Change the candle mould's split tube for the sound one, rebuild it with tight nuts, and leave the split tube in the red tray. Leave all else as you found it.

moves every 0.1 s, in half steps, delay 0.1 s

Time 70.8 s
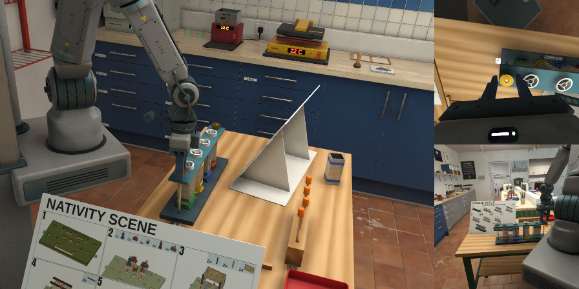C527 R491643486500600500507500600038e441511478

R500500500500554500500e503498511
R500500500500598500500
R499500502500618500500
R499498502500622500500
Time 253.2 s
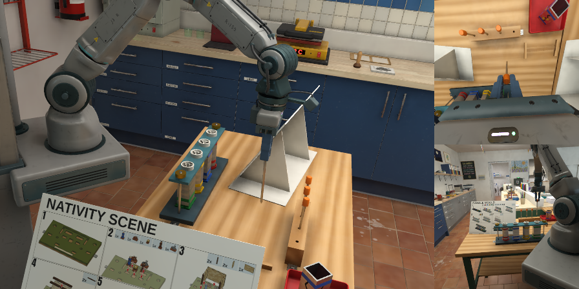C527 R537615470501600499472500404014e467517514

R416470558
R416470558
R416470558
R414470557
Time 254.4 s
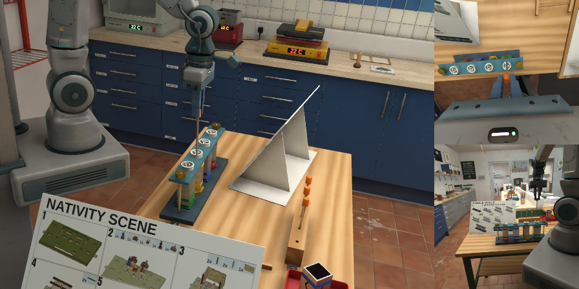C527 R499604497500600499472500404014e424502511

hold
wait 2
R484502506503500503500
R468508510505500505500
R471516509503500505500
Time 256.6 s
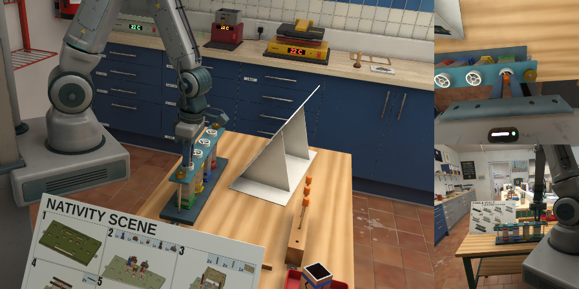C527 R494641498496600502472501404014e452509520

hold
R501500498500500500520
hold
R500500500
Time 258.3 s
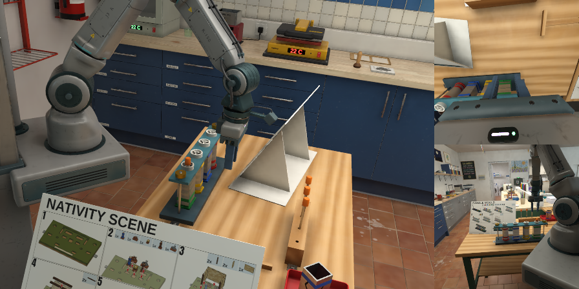C527 R526633484498600501472501404034e468518518

R604504452
R604504454499500498500
R602504451
R600502453
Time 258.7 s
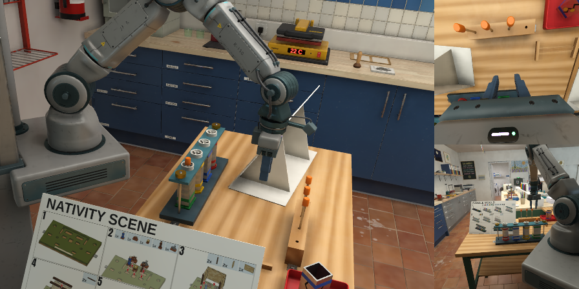C527 R550634472498600501472500404034e487534511

R593502455499500498500
R574502466
R550502476
R526500488
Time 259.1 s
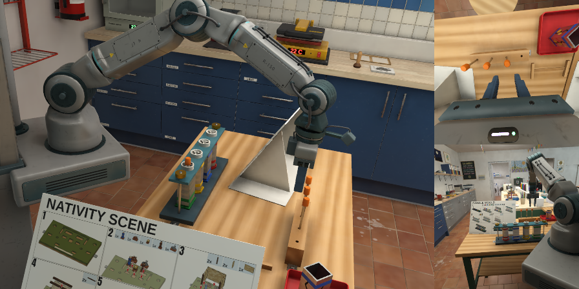C527 R567634464499600500472500404034e495546505

hold
R501500502501500498500
R499500502
hold
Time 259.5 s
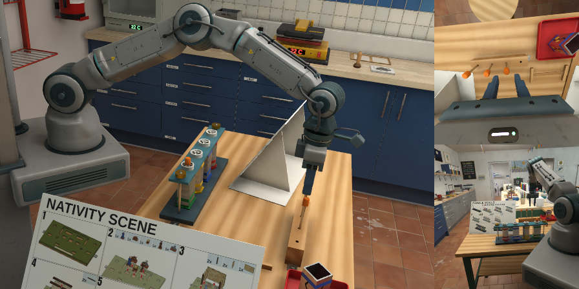C527 R570634463499600500472500404034e497549503

hold
hold
R502522499
R503544497
R503552497
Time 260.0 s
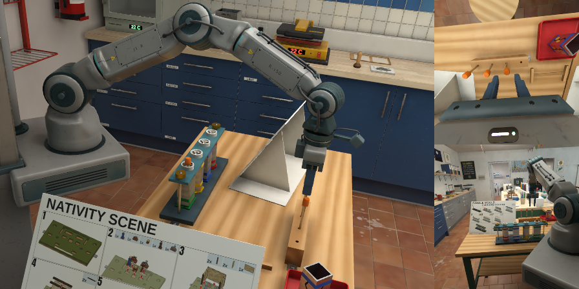C527 R570636463500600500472500404034e497549503

R502542499
R500524500
R500508500
hold
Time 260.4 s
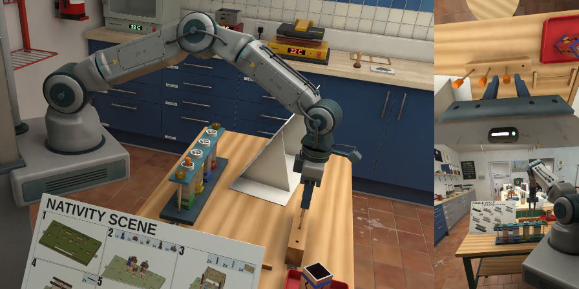C527 R571645462500600500472500404034e499554502

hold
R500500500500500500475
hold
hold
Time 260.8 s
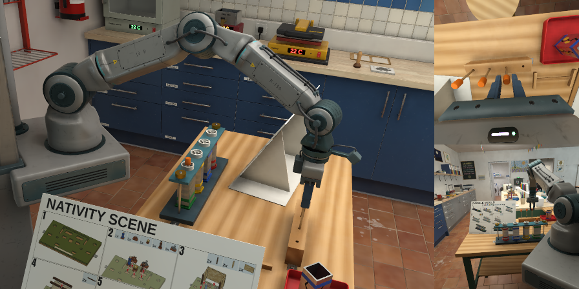C527 R571645462500600500472500404015e499554502

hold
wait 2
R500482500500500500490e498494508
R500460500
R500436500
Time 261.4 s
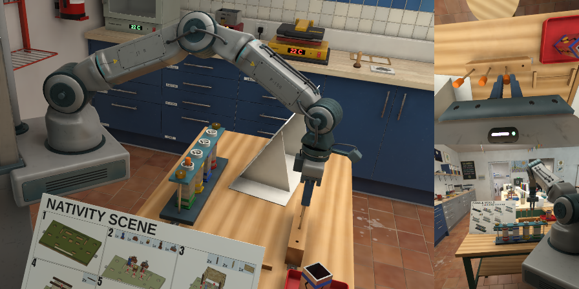C527 R571641462500600500472500404015e498552503

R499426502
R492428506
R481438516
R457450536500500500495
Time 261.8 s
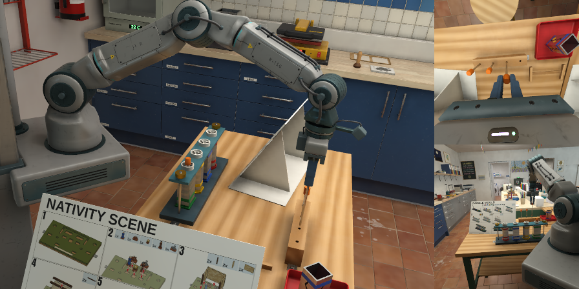C527 R570628463500600500472500404014e496547504

R434460552
R420464565
R416468566500500500490
R416470566
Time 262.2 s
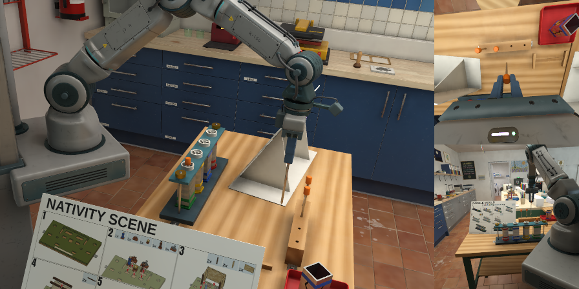C527 R556620475501600500472500404015e485532512

R416470566
R415468568
R416468566e415448531
R418470567
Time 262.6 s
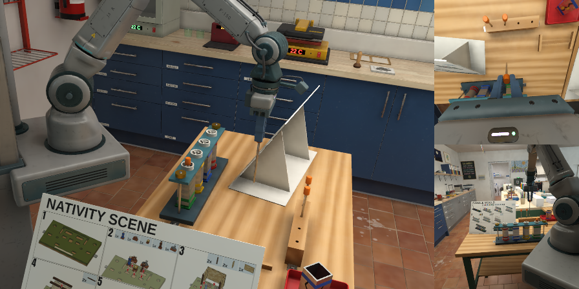C527 R538613489501600500472500404014e467517520

R417470569
R416470566
R416470566
R420476565
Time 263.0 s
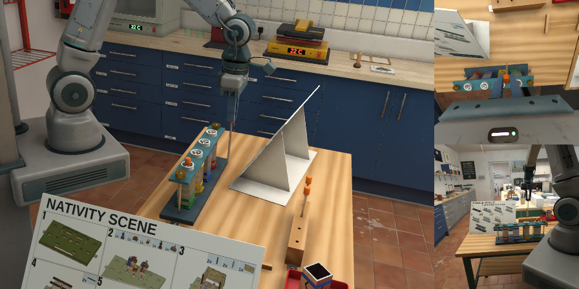C527 R520607503501600500472500404014e447507522

R425484560
R444492545
R463496529
R484498514
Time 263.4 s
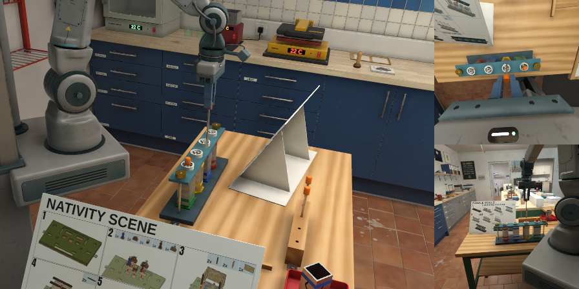C527 R506604514501600500472500404014e430502517

hold
R500500500
hold
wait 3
R484504506
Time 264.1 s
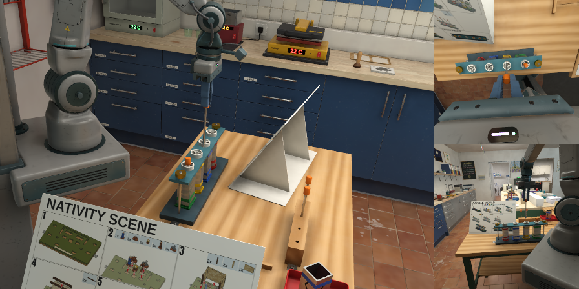C527 R505604515500600500472500404014e428502516

R470508511
R475516508
R489524503
R498530501499500502500
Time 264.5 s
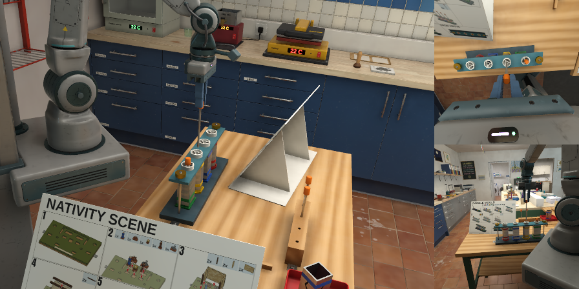C527 R500606517501600500472500404014e425502514

R499532502
R500534500
R500540500
R500556500
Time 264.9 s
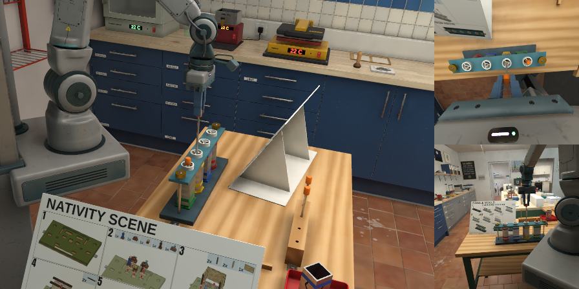C527 R500614517500600500472500404014e430502518

R500574500
R502582501
R502578499
R501562498
